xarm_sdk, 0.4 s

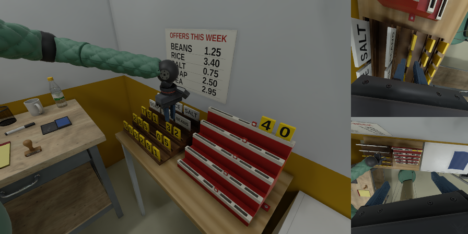R 653 -229 678, 0 0 -100, 0 -100 0, 110. L 700 85 97, 0 0 -100, -95 30 0, 22. Camera 199 -256 474, 72 45 -53, 51 -86 -3
right.set_servo_cartesian([653.4, -229.0, 678.1, 180.0, 0.1, 0.0])
right.set_gripper_position(850)
left.set_servo_cartesian([700.4, 85.4, 96.9, 180.0, 0.0, -107.5])
left.set_gripper_position(168)

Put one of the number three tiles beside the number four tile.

right.set_servo_cartesian([654.0, -229.7, 677.7, 180.0, 0.1, 0.0])
left.set_servo_cartesian([701.4, 93.9, 84.9, 179.9, 0.1, -107.4])
